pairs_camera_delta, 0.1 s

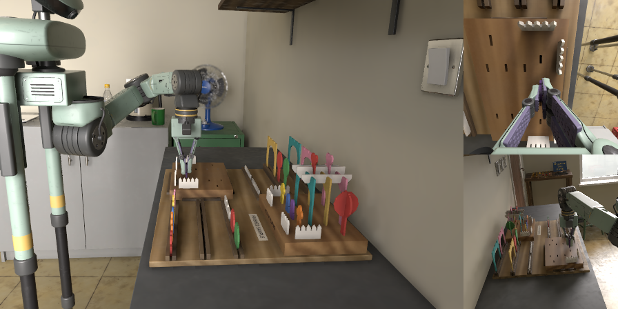R -133 37 1109, -3 97 25, -99 0 -12, 3. Base. Camera 386, 3 -97 -25

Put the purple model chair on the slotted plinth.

position x=+0 y=+5 z=+2 rotation rx=+0.0 ry=+0.0 rz=+0.1 grip=-3 | base forward=+0 left=+0 turn_left=+0.0
